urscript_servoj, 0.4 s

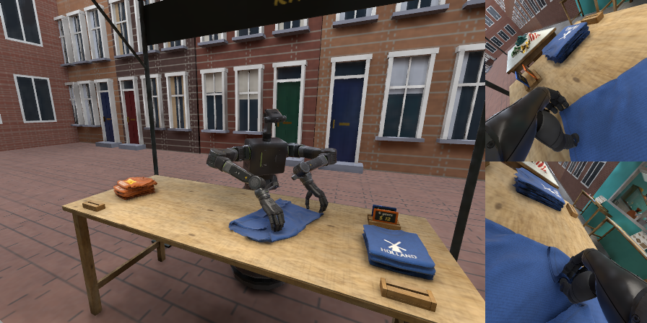R joints 108 43 -114 80 75 -33 40, 682 -241 20, 12 8 -99, 97 19 13, 5, tips 17 43 120, 21 60 123, 4 66 124, -12 65 122, -28 67 109. L joints 101 15 -98 87 54 -87 104, 601 28 33, 5 -6 -100, -89 -45 -1, 57, tips 15 -11 124, 21 -82 125, 4 -83 125, -13 -84 122, -28 -86 109. Torso joints 183. Base. Camera 1510 -707 545, -92 33 -22, 34 94 0
servoj([1.8883, 0.7589, -1.9981, 1.3987, 1.3015, -0.5690, 0.6951]) # right
rq_move(243) # right
set_thumb([0.017, 0.043, 0.120]) # right
set_index([0.021, 0.060, 0.123]) # right
set_middle([0.004, 0.066, 0.124]) # right
set_ring([-0.012, 0.065, 0.122]) # right
set_little([-0.028, 0.067, 0.109]) # right
servoj([1.7677, 0.2539, -1.7041, 1.5197, 0.9445, -1.5115, 1.8153]) # left
rq_move(105) # left
set_thumb([0.015, -0.011, 0.124]) # left
set_index([0.021, -0.082, 0.125]) # left
set_middle([0.004, -0.083, 0.125]) # left
set_ring([-0.013, -0.084, 0.122]) # left
set_little([-0.028, -0.086, 0.109]) # left
set_torso([0.183])
set_base([0.000, 0.000, 0.0000])

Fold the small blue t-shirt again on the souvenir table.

servoj([1.8899, 0.7496, -1.9921, 1.3814, 1.3179, -0.5726, 0.6769]) # right
rq_move(255) # right
set_thumb([0.017, 0.048, 0.119]) # right
set_index([0.021, 0.055, 0.122]) # right
set_middle([0.004, 0.060, 0.123]) # right
set_ring([-0.012, 0.060, 0.122]) # right
set_little([-0.027, 0.062, 0.109]) # right
servoj([1.7657, 0.2412, -1.7375, 1.5100, 0.9299, -1.4920, 1.8369]) # left
set_index([0.021, -0.083, 0.125]) # left
set_ring([-0.013, -0.083, 0.122]) # left
set_torso([0.182])
set_base([0.000, 0.000, 0.0003])
